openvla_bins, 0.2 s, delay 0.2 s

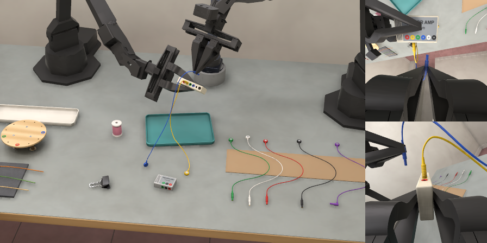R 23 -92 1490, 86 39 -33, -41 91 -1, 14. L 34 -130 1417, -42 91 -3, 84 38 -39, 5. Camera 1005, 1 -80 -60

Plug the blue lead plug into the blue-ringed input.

128 128 128 128 128 128 15 127 131 130 127 128 128 0
